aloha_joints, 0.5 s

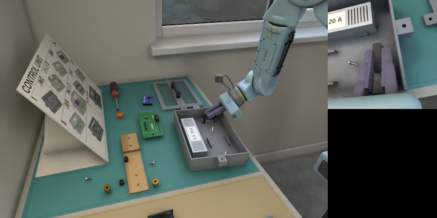R joints 43 47 -20 129 101 77 -7, 423 -348 45, 84 -9 -54, -10 -100 1, 11. Torso joints 515. Base. Camera 739 226 495, -21 -80 -57, -97 25 1
[0.743, 0.823, -0.349, 2.246, 1.765, 1.352, -0.127, 0.15, 0.515, 0.000, 0.000, 0.000]

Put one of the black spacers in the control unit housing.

[0.746, 0.821, -0.351, 2.242, 1.760, 1.350, -0.121, 0.36, 0.515, 0.000, 0.000, 0.000]
